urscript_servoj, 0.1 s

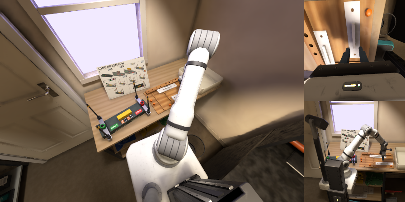R joints 43 43 100 0 37 38, 465 -377 95, 0 0 -100, -99 -16 0, 27. Torso joints 554. Base. Head -23 54. Camera -9 121 776, 54 -23 -81, -39 -92 0
servoj([0.7504, 0.7521, 1.7412, -0.0001, 0.6543, 0.6561])
rq_move(192)
set_torso([0.554])
set_base([0.000, 0.000, 0.0000])
set_head([-0.4004, 0.9393])

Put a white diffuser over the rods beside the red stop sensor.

servoj([0.7688, 0.8221, 1.6700, -0.0133, 0.6529, 0.6832])
